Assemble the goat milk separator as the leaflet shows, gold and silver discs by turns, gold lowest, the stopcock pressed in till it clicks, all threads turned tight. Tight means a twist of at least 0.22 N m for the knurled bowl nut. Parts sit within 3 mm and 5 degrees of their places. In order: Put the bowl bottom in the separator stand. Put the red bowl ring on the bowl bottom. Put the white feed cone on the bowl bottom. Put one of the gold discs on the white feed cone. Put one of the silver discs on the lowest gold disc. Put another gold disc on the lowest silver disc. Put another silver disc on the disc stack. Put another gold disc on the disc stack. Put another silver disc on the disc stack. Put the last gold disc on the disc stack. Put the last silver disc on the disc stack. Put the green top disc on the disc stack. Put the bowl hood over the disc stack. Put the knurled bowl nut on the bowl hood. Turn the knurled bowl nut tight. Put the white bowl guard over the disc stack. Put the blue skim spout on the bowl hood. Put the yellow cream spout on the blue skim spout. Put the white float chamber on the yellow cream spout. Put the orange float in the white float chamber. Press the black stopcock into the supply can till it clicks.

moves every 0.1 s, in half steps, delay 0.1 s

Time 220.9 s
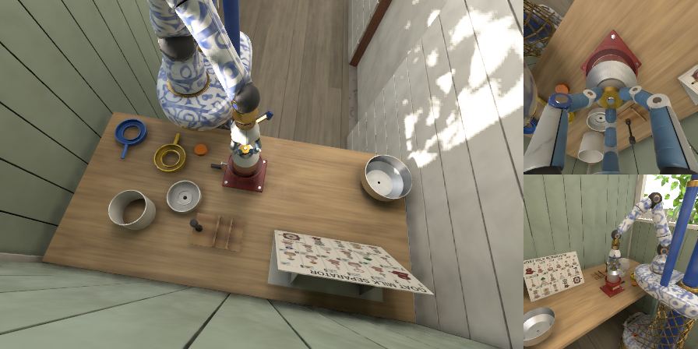C568 R498679349500600500491500400028t500478646i519512646m481511646e456558388

R502498504500610500500
R500500504500610500500
R502500504500610500500t499521489i469485481m529481480
R502498504500610500500i469486481m529480479
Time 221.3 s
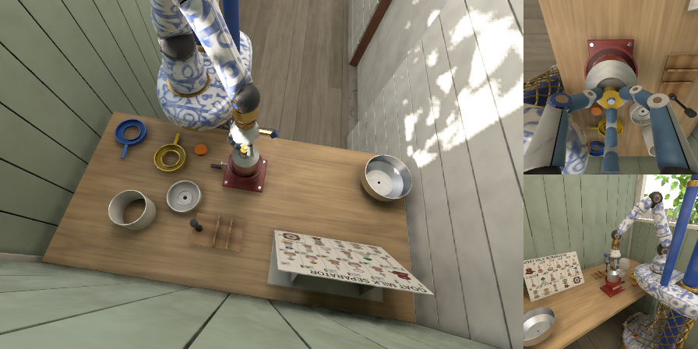C568 R498679349500600499422500438028t500479646i520511646m483513646e459558390

R502498504502610500500i467488480
R500500504502612500500i466491480m527476478
R500500504500588502500
R500500504500544502500i464493480m526474478
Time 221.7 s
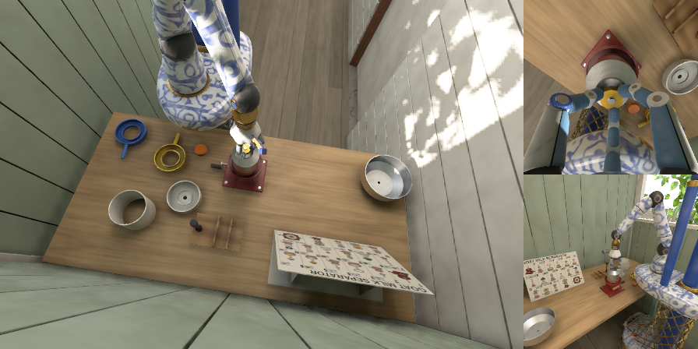C568 R498679349501600500401501511027t500479645i522507646m486515646e461558392

hold
Rt500519490i462497480m522472479
Ri462498480m521471480
hold
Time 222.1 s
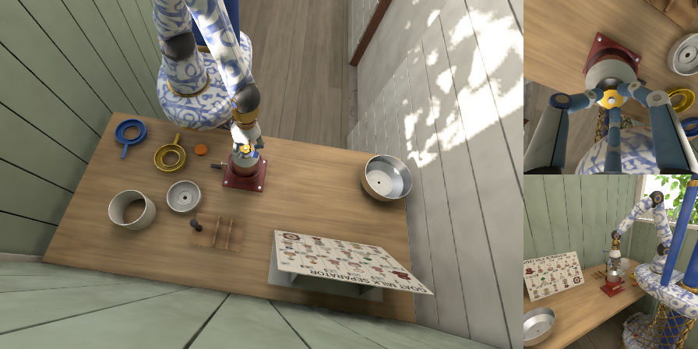C568 R498679349500600499402500522027t500479645i523506646m487516646e462558392

Ri461499480m520471480
Rt500515493i469499486m516478487
Rt500498502i481507496m505484496
Rt500470507i513520506m478505506
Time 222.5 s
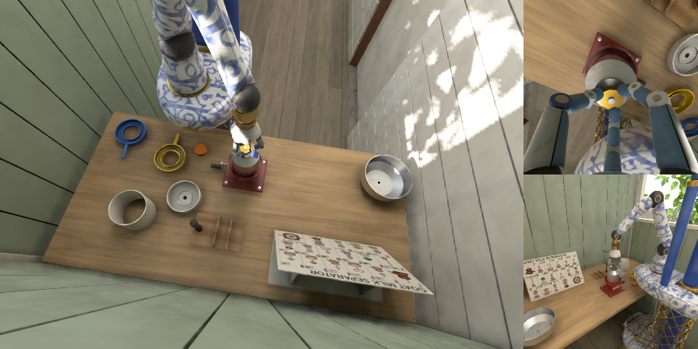C568 R498679349500600499402500522028t500479645i523506646m486516646e462558392

Rt500451504i535526505m458517505
R502500502500502500500t500449500i542523502m455523502
R500500500t500466495i535516496m466519497
Rt500483496i522512494m477513494
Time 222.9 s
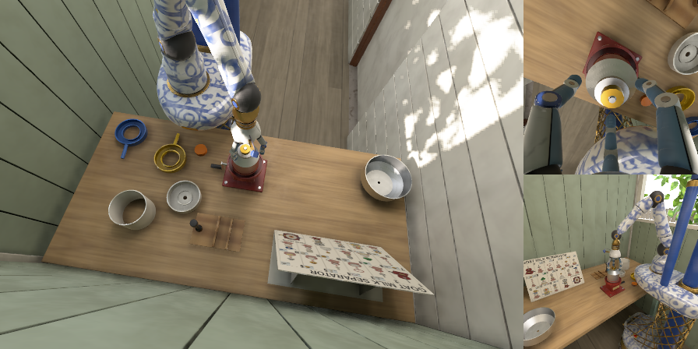C568 R498679349500600500403500523115t500429650i555532652m446531652e462558393

hold
Rt500497499
hold
R500500500500486500500
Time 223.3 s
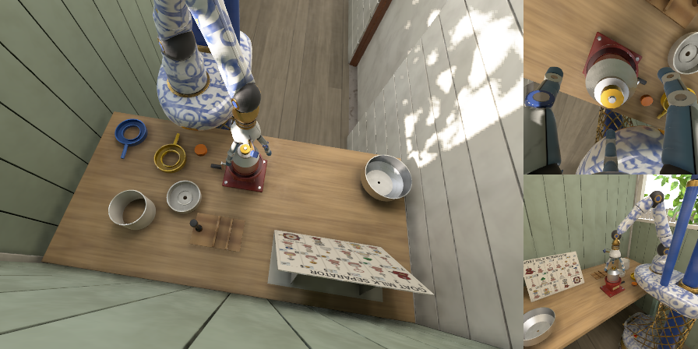C568 R498679349500600500403500523142t500418647i570541647m430541647e462558393

R500500500500462500500
R500500500500444500500
R500500502500438500500
R500500500500452500500
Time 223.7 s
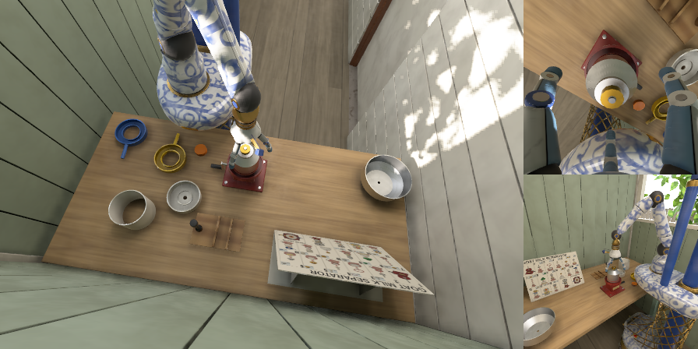C568 R498679349500600500400500494142t500418647i571541647m429541647e461558392

R500500500502476500500
hold
hold
R492476496t500501500
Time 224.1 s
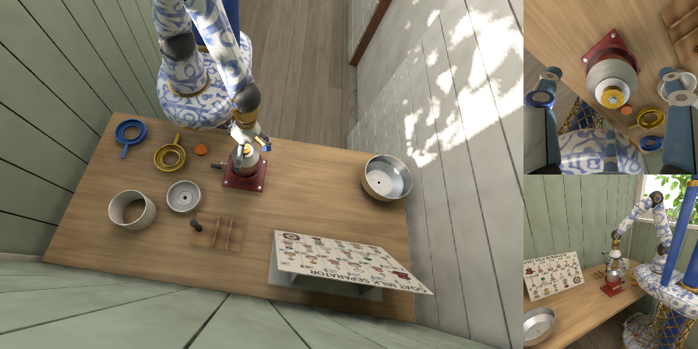C568 R498679349500600500403500477142t500418647i571541647m429541647e460558391

R478454491
R445460477500498500500
R414482462500496500500
R400498453500496500500
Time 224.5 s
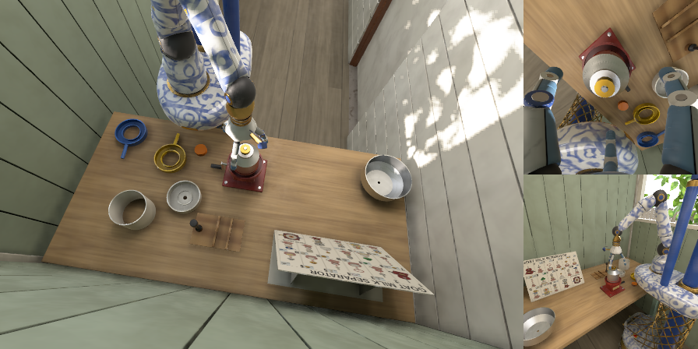C568 R490672346500600500403500476142t500419647i571541647m429541647e454555396

R396502453500496500500
R396506455500496500500
R396508455500496502500
R396510453500496502500
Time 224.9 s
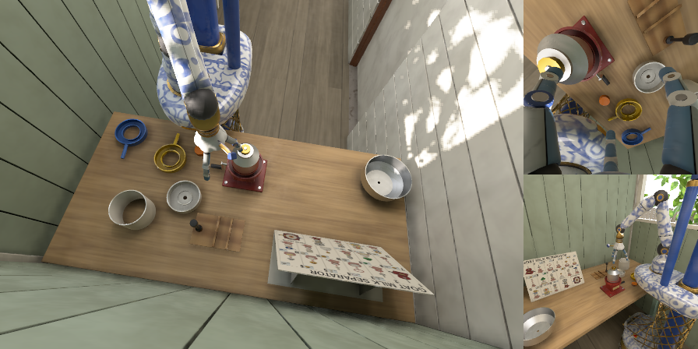C568 R468673336501600500404501473142t500419647i571541647m429541647e449556393

R396510453498496502500
R396512453498496502500
R396512453498496502500
R398514455500494500500
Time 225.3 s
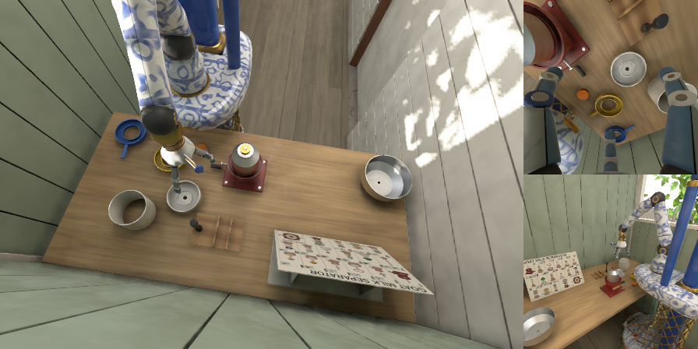C568 R446675327500600500405500470142t500419647i571541647m429541647e443558386

R396514455
R396514455498496502500
R398514455498496502500
R400520455498494500500e448534459
